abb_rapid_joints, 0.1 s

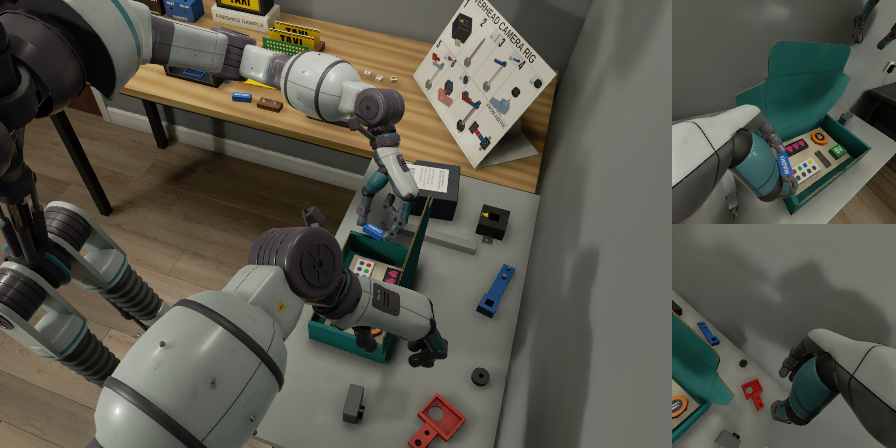R joints 100 49 -85 122 50 -76 70, 661 -97 293, 6 1 -100, 99 13 6, 43, tips 21 25 154, 29 87 155, 6 90 155. L joints 23 53 -13 110 84 -61 12, 565 260 107, -26 -54 -80, -93 35 7, 27, tips 22 -25 154, 22 -89 155, 9 -56 79. Torso joints 528. Base. Camera 675 -461 1008, -17 61 -78, 96 27 0
T_ROB_R: MoveAbsJ [100.2,49.0,-85.3,122.4,50.1,-76.2,69.6], vmax, fine, tool0;
T_ROB_R: g_MoveTo 43.3;
T_ROB_R: Set_thumb [21.2,24.7,153.6];
T_ROB_R: Set_index [29.4,86.9,154.9];
T_ROB_R: Set_middle [5.9,89.8,154.6];
T_ROB_L: MoveAbsJ [22.9,53.4,-13.4,110.3,84.5,-61.4,11.7], vmax, fine, tool0;
T_ROB_L: g_MoveTo 26.6;
T_ROB_L: Set_thumb [22.1,-25.2,153.5];
T_ROB_L: Set_index [22.1,-88.6,154.5];
T_ROB_L: Set_middle [8.9,-55.7,78.9];
Set_torso [528.2];
Set_base [0.0,0.0,0.0];

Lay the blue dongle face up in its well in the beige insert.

T_ROB_R: g_MoveTo 27.6;
T_ROB_R: Set_thumb [21.2,35.3,153.6];
T_ROB_R: Set_index [29.4,81.8,154.9];
T_ROB_R: Set_middle [5.9,82.4,154.6];
T_ROB_L: MoveAbsJ [22.2,50.4,-15.9,113.7,76.3,-58.3,23.3], vmax, fine, tool0;
T_ROB_L: g_MoveTo 11.6;
T_ROB_L: Set_thumb [23.0,-35.2,152.2];
T_ROB_L: Set_index [23.2,-79.2,152.8];
T_ROB_L: Set_middle [8.9,-55.8,78.9];
